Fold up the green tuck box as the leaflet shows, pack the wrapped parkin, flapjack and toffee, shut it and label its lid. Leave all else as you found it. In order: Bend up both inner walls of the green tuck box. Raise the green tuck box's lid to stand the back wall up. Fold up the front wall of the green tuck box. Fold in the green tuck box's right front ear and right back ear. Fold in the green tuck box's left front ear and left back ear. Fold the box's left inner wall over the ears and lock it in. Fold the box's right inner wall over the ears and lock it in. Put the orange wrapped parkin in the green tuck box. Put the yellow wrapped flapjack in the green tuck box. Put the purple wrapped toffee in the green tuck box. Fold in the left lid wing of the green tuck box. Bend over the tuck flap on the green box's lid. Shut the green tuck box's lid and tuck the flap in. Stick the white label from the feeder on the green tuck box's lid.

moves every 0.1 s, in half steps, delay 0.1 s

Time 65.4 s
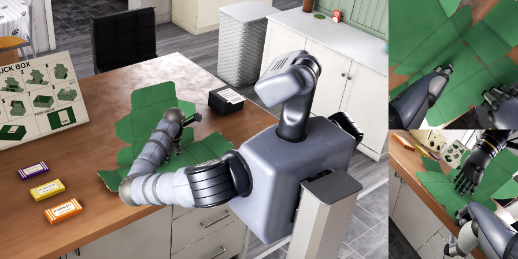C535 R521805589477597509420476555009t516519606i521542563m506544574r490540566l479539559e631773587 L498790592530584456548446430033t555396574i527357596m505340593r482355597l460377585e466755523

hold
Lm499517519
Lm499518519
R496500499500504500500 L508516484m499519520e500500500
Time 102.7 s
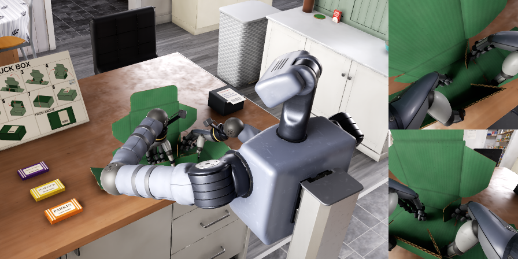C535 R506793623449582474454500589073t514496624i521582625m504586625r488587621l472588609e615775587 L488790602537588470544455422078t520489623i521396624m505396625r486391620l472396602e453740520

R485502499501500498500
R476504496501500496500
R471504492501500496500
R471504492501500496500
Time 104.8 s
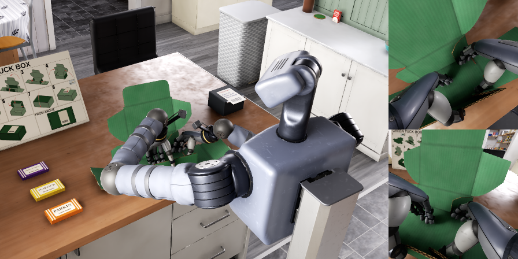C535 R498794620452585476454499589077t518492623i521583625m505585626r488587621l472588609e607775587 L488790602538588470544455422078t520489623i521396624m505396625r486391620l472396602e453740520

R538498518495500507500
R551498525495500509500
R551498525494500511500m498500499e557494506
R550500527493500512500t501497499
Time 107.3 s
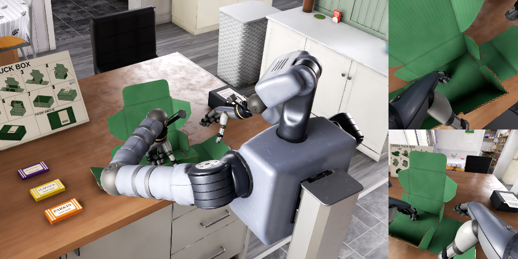C535 R526770627452585476455499589096t515487623i522606624m504606625r488607622l472603603e630764597 L489791601539587469543453423096t517519619i521379614m505378613r488373607l471381590e453740520

R496488488503500491500 L492436493t498514489m499492494r500496497l499496495
R497486484505500491500 L495426490m500502502r499502502
R498486482505500491500 L495424490t500502497m500505506
R495488483502498488500 L489428490503500499500m500505505r500503503
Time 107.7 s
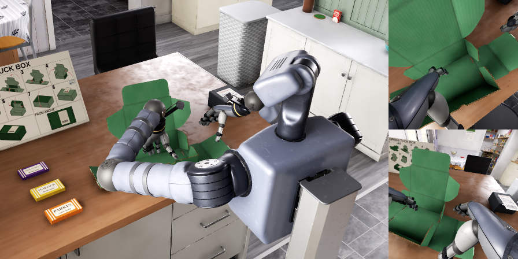C535 R526767625458588479455500589096t515487623i522606624m504606625r488607622l472603603e627763600 L487777599541586468542451424096t515536607i521370607m504366605r488367602l469375583e450735520

R483494483495496483500 L466446483513500500500
R468496478487492476500 L439466476523500502500
R456496469482490472500 L412484466532498501500e457496403
R451498465477490468500 L400496459538498501500
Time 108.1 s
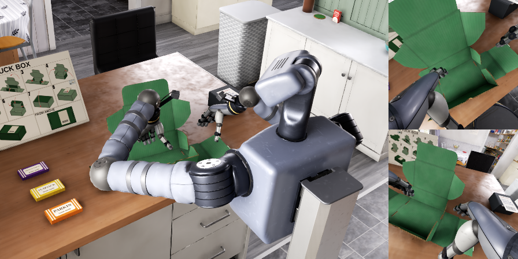C535 R522766621472592473452511587096t515487623i522606624m504606625r488607622l472603603e614759605 L478767596540589478543461418096t515536607i521370607m504369608r488369604l469375583e443732507

R451500465476488466500 L398500459540498502500
R450500467476488466500e405458516 L399500461540498502500
R452506468477488468500e419450517 L402502466539498499500
R452516468480490473500e434446517 L401508473535498498500
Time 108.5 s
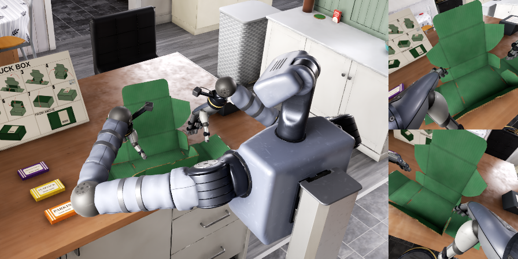C535 R512766612498589455451538578096t515487623i522606624m504606625r488607622l472603603e594750608 L456767588539592506545487411096t515536607i521370607m504369608r488369604l469375583e439733481

R451542471487494483500e452470504 L406520489527498491500
R448568474e464498489 L411530504519498482500
R451580476e476506489 L422538514515500478500
R460574481e481508489 L436538519511502481500
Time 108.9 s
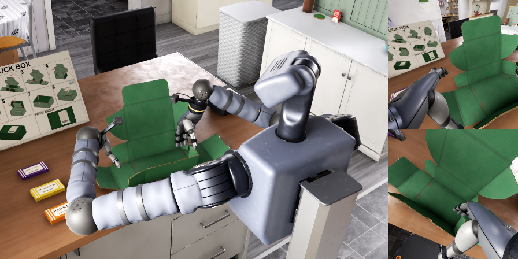C535 R501776605510585449453549573096t515487623i522606624m504606625r488607622l472603603e586747608 L436771587547585523545500411096t515536607i521370607m504369608r488369604l469375583e440735476

R476556489e488512487 L460534517507508488500
R491540495 L484530513503514492500
R501530498500500500500 L498526512502518494500
R503528499 L502526511502518494500
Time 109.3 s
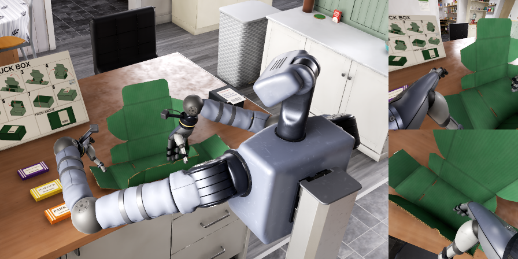C535 R497788603509585449453549573096t515487623i522606624m504606625r488607622l472603603e584749605 L429778590557579523538499408096t515536607i521370607m504369608r488369604l469375583e442741484

R502526501 L500526511502516494500
R500526500 L498526510501516496500
R501526498r500503499 L499518508501510498500
hold
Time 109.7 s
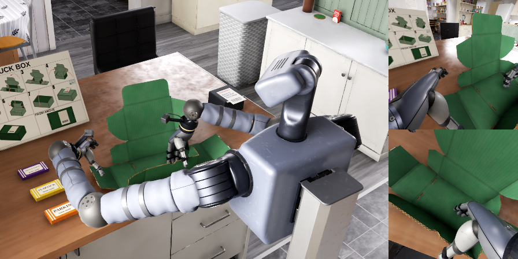C535 R497790604509587451452547574096t515487623i522606624m504602626r488603622l472603603e584750605 L430783592562577517527500404096t515536607i521370607m504369608r488369604l469375583e444743492

R503524497m500506499r499506499 L497502503500500500500
Rm500507499r499507499
Rm500508499r499508498
Rt501505501m500509499r499509498
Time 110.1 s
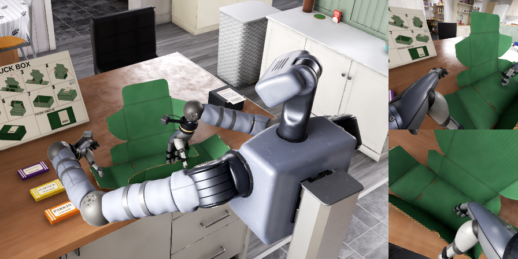C535 R497791604508587452452546575096t515487623i522606624m504602625r488603622l472603603e584750605 L430783592562577517526500403096t515536607i521370607m504369608r488369604l469375583e444743492

Rt504523502
Rt504524502
hold
Rt503518498
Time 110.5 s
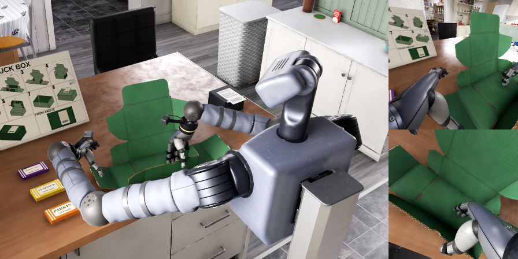C535 R497791604508587452452546575082t518507625i522606624m504603625r488603622l472603603e584750605 L430783592562577517526500403096t515536607i521370607m504369608r488369604l469375583e444743492

Rt503517497
Rt503516496
Rt502505499
Rt500495501
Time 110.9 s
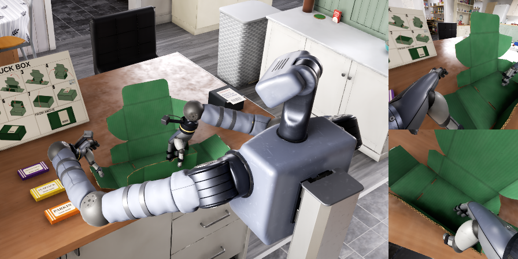C535 R497791604508587452452546575064t521525622i522606624m504603625r488604622l472603603e584750605 L430783592562577517526500403096t515536607i521370607m504369608r488369604l469375583e444743492

hold
Rt498489502
hold
hold
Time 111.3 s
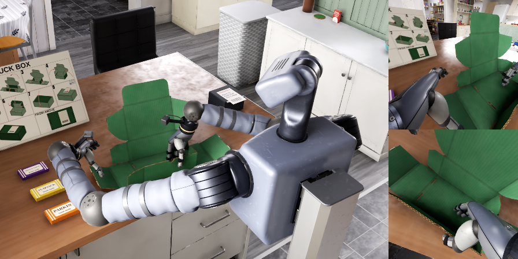C535 R497791604508587452452546575074t520516624i522606624m504603625r488604622l472603603e584750605 L430783592562577517526500403096t515536607i521370607m504369608r488369604l469375583e444743492

hold
hold
L507528522499504496500
L516552538501508492500
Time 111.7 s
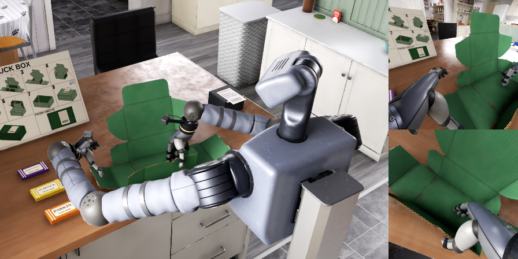C535 R497791604508587452452546575077t520512624i522606624m504603625r488604622l472603603e584750605 L430783592562577517526500403096t515536607i521370607m504369608r488369604l469375583e445744494

L526554539500508494500
L532542529501506498500
Rt500501500 L534534519500506500500
L532530516
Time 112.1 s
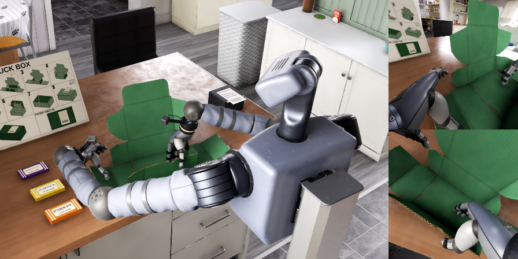C535 R497791604508587452452546575077t519512624i522606624m504603625r488603622l472603603e584750605 L437793598566574514520500402096t515536607i521370607m504369608r488369604l469375583e449748502

Rt499502500 L519520513
Rt500501500
hold
L497504503
